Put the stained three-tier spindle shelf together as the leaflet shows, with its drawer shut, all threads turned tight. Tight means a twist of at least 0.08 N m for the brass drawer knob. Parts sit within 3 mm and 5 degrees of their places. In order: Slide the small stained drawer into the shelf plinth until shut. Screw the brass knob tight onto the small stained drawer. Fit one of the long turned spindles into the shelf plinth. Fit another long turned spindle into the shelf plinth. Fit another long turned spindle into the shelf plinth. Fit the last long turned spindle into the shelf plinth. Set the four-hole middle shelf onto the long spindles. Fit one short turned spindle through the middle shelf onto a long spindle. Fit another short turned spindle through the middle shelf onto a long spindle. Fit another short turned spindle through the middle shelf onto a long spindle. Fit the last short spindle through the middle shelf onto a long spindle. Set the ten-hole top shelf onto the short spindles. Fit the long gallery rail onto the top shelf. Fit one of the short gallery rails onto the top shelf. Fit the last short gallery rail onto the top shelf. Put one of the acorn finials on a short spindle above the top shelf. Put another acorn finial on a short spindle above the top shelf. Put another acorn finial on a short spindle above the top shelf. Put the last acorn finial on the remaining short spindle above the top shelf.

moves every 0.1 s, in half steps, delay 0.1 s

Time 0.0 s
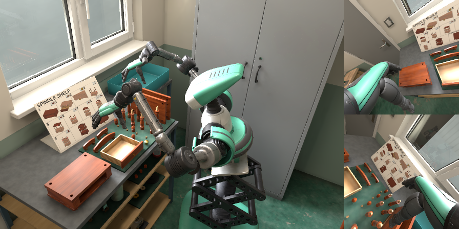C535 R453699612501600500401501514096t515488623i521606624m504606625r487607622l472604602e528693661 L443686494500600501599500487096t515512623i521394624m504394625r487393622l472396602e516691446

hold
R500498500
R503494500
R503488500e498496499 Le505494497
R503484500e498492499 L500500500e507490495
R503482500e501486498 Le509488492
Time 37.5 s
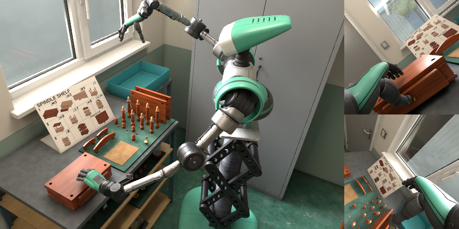C535 R454639612501600500401501514096t515488623i521606624m504606625r487607622l472604602e537633652 L415758480448577537562564454062t515492625i521415626m504415625r487415622l473413609e527710474

L502498501502500501500
L507492498t499495500
L516484493
L532470482t500495499
L544460477t500500499
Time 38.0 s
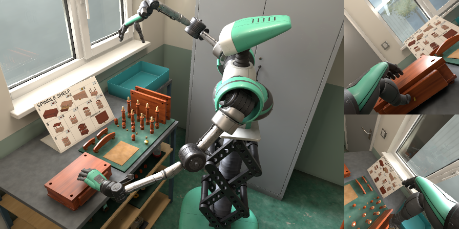C535 R453639612501600500401501514096t515488623i521606624m504606625r487607622l472604602e537633652 L417756479448577538562564455058t515488625i521415626m504415625r487415622l473413609e533713473

L550454473t500503500
L546458475
L534470484
L520482491
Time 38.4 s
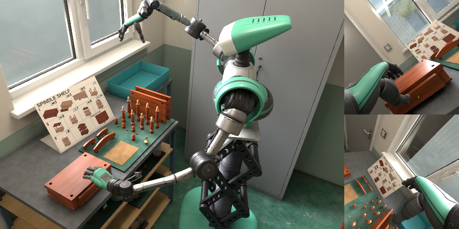C535 R454639612501600500401501514096t515488623i521606624m504606625r487607622l472604602e537633652 L426748474448577537562564455060t514490624i521415626m504415625r487415622l473413609e542718469

hold
L501496498
hold
hold
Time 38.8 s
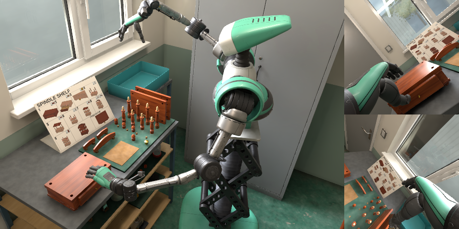C535 R453639612501600500401501514096t515488623i521606624m504606625r487607622l472604602e537633652 L429746473448577538562564455060t514490624i521415626m504415625r487415622l473413609e545718467

Lt501501500
Lt501504500i499496500m500508498r500503500
Lt500511500i497489500m500523487r500521493l501511501
Lt500517500i495483499m502538466r501538476l504534493
Lt500517499i495484498m502530459r503539453l507546470
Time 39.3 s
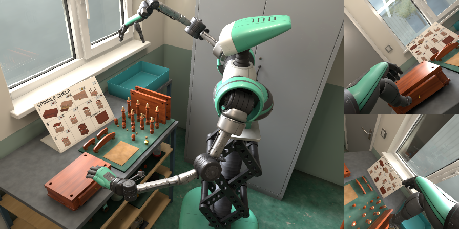C535 R453639612501600500401501514096t515488623i521606624m504606625r487607622l472604602e537633652 L428746473448577538562564455065t515502625i518403626m504442609r486439612l474429609e545718467

Lm502515470r504520457l505533454
Lm501504486r501505476l502510463
Lm500502493r500501493l500500484
Lt500501500m500500495r500500495l501499494
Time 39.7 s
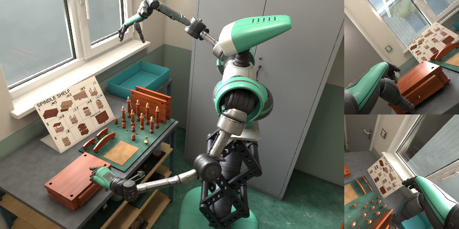C535 R454639612501600500401501514096t515488623i521606624m504606625r487607622l472604602e537633652 L429746472448577538562564455070t515511623i515396624m506457579r490459571l478461564e545718467

Lr500500496
Lr500500498
L502500504t500496501i500504501r500500499l500500499
L506500512498500499500t500491501i500510501
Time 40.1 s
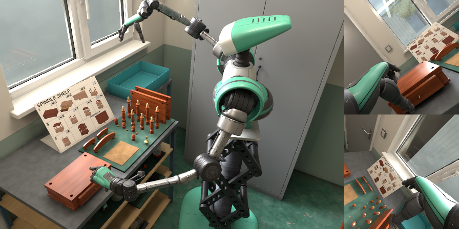C535 R454639612501600500401501514096t515488623i521606624m504606625r487607622l472604602e537633652 L429746473448577538562564455071t515512623i515396624m506457575r490460567l479461560e545718467

L511500527497502495500t500486501i500512500
L518500551493506492500t500487500
L528500574489508491500t500488500i500509500
L536500593487510487500t500488500i500512500
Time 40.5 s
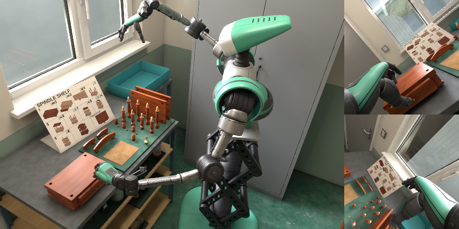C535 R453639612501600500401501514096t515488623i521606624m504606625r487607622l472604602e537633652 L432746480452580536563560451048t515496624i515410625m506457575r490460566l479461560e548720468

L541500605486512486500t500487500i500513500
L542500611484512485500t500489500i500510500
L543502612484514485500t500497500i500503500m500500499
L542500611484514485500t500503500i500501500
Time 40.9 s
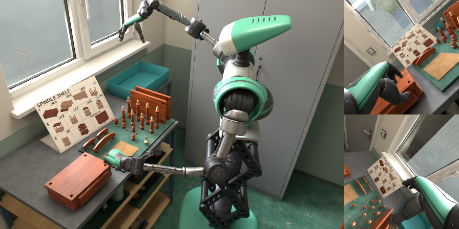C535 R454639612501600500401501514096t515488623i521606624m504606625r487607622l472604602e537633652 L440747501463588530564548440027t515482624i515425625m506457575r490460566l479461560e555722468

L542502611484512485500t500498500i500502500
L542500611484512485500t500496499i500506499
L542500611485512483500t500499500i500501500
L542500611485514483500t500499500i500501500
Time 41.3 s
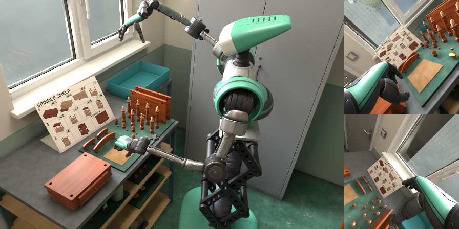C535 R454639612501600500401501514096t515488623i521606624m504606625r487607622l472604602e537633652 L450747524475594522563533429023t515481624i515428625m506457574r490460566l479461560e555724471

L541502612484514485500t500493499i500506499m500500499r500500499l500500499e475508547
L542502611484512485500t500499500i500501500m500500501r499500500l500500499
L542502611484512485500t500500501i500498500l500500501
L540504607486512486500t500502501r500500501l500500501
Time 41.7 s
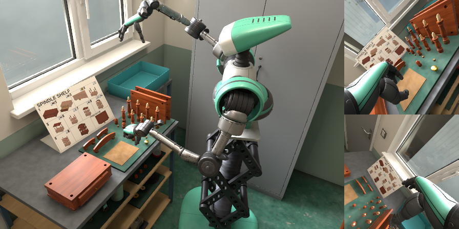C535 R453639612501600500401501514096t515488623i521606624m504606625r487607622l472604602e537633652 L461748549489599511558515420022t515479624i515429625m506457574r490460566l479461559e548725483

L538512600487512487500e463492540
L534524586489510488500e465488528
L526536567490508490500e466486514
L518544548493506492500e477490510
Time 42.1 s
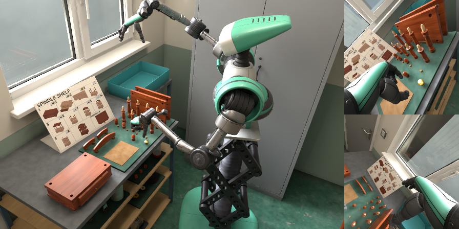C535 R454639612501600500401501514096t515488623i521606624m504606625r487607622l472604602e537633652 L467752565497600503554504416023t515479625i515427625m506457575r490460567l479461560e543724489

L512546530e489496507
L507536516498502499500e497498503
L503524505e498498496
L500510500e498498493
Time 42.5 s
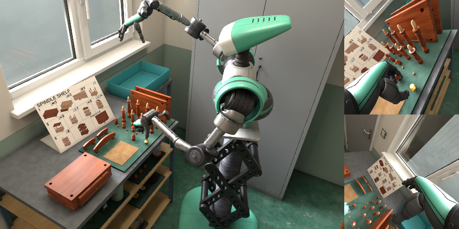C535 R454639612501600500401501514096t515488623i521606624m504606625r487607622l472604602e537633652 L470761571500600500552500414023t515479625i515427625m506457575r490460567l479461560e539722490

hold
L500500500
hold
hold
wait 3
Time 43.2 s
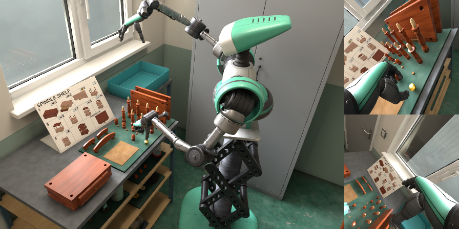C535 R454639612501600500401501514096t515488623i521606624m504606625r487607622l472604602e537633652 L470761571500600500552500414023t515479625i515427625m506457575r490460567l479461560e539722490

L506504499
L508510499
L511522499
L508532499
L506540499
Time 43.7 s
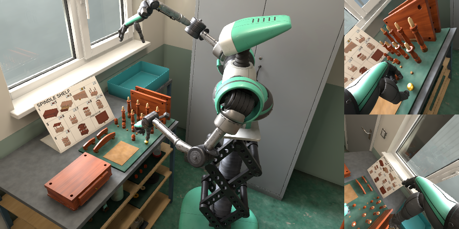C535 R454639612501600500401501514096t515488623i521606624m504606625r487607622l472604602e537633652 L471764571500600500552500414023t515479625i515427625m506457575r490460567l479461560e541723489

L503538500
L501530498
L500520500
L500510500
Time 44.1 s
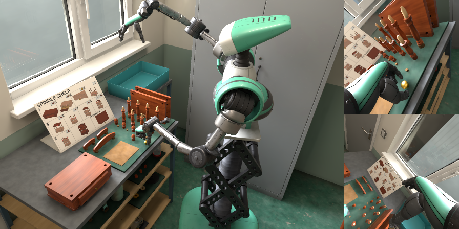C535 R453639612501600500401501514096t515488623i521606624m504606625r487607622l472604602e537633652 L472771570500600500552500414023t515479625i515427625m506457575r490460567l479461560e542724490

hold
hold
Lt500496500i500502501
Lt500493500i500504501
Li500505500
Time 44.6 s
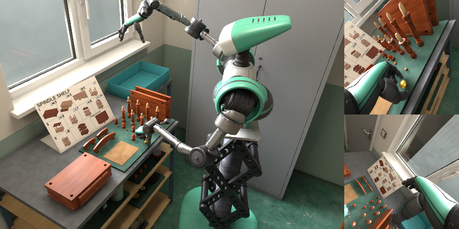C535 R454639612501600500401501514096t515488623i521606624m504606625r487607622l472604602e537633652 L472773570500600500552500414022t515479625i515427625m506457575r490460567l479461560e542724490

Lt500494500i500507500
Lt500495500i500507500
Lt500498500i500506500
Lt500500499i500507499
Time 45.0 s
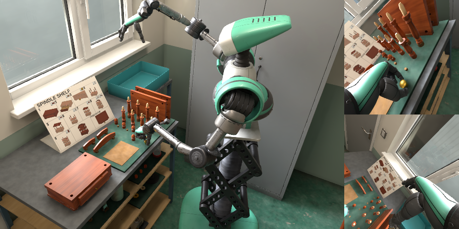C535 R454639612501600500401501514096t515488623i521606624m504606625r487607622l472604602e537633652 L472773570500600500552500414011t515472625i516435626m506457575r490460567l479461560e542724490

Lt500495499i500505499m500500499r500500499l500500499
Lt501489497i501508497m500500498r500500498l500500498
Lt501484496i502511496m500500497r500500497l501500497
Lm500500497r500500497
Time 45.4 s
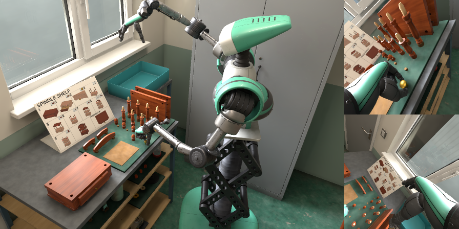C535 R453639612501600500401501514096t515488623i521606624m504606625r487607622l472604602e537633652 L472773570500600500552500414010t515472625i515437626m506457574r490460566l478461559e542724490

Lm500500497r500500497l501499497
Lt501487497m500500497r500500497
Lm500500497r500500497l500500498
Lm500500497r500500497l500500498
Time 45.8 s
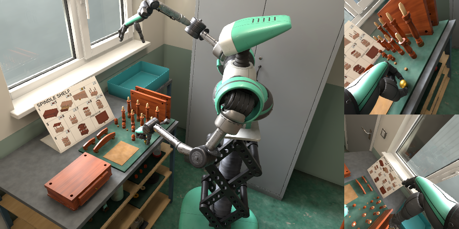C535 R454639612501600500401501514096t515488623i521606624m504606625r487607622l472604602e537633652 L472773570500600500552500414009t515471625i516437625m506456569r490460561l479460555e542724490

L500498500
L500490500m500500497r500499497l500499498
L500478500
L498458499m500500497l500499498
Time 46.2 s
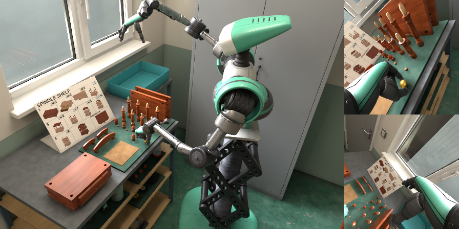C535 R453639612501600500401501514096t515488623i521606624m504606625r487607622l472604602e537633652 L472771570500600500552500414009t515471625i516437625m506456566r490460558l479460553e542724490

L498442499499502502500m500499498r500499499
L498440496493506505500
L499450492490510510500
L498466486484516513500m500499499r499499499l500499499
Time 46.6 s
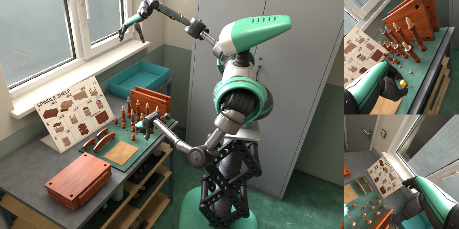C535 R454639612501600500401501514096t515488623i521606624m504606625r487607622l472604602e537633652 L471761570497600497549499413010t515470625i516437625m506456564r490459557l478459551e540722488

L499480482481520518500
L499490479478524518500
L498492478477524520500
L499492479477524520500
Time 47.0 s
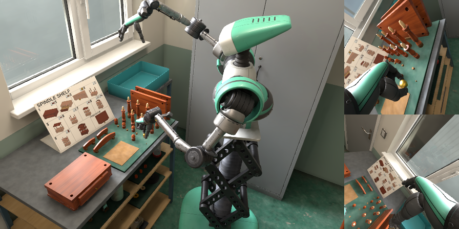C535 R453639612501600500401501514096t515488623i521606624m504606625r487607622l472604602e537633652 L471757566485598487539493408010t515470625i516437625m507455563r490458556l478458551e537720485

L499494479477524520500
L499494479478524521500
L500496477478524521500
L499496476477526520500
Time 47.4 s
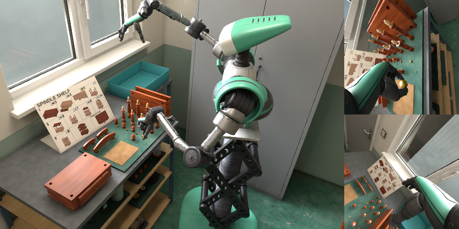C535 R453639612501600500401501514096t515488623i521606624m504606625r487607622l472604602e537633652 L469755561468591475524483405010t515470625i516437625m507455563r490458556l478458551e535718481

L497496472477524520500
L496496466478524521500
L496498463478524521500
L495500458478524521500
